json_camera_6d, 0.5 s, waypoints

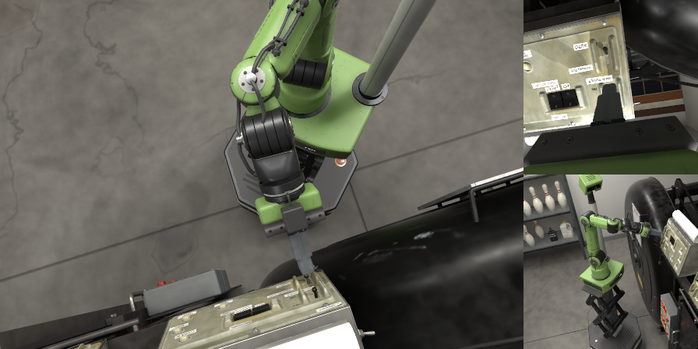R 69 143 772, 27 92 29, 95 -30 5, 0. Camera 2196, -1 -20 -98
{"arm": {"position": [0.069, 0.143, 0.772], "rotation": [-0.134, -0.259, 0.956, 0.953, -0.298, 0.053], "gripper": 0.000}}

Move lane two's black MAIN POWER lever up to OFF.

{"arm": {"position": [0.044, 0.086, 0.758], "rotation": [-0.135, -0.263, 0.955, 0.953, -0.298, 0.052], "gripper": 0.040}}
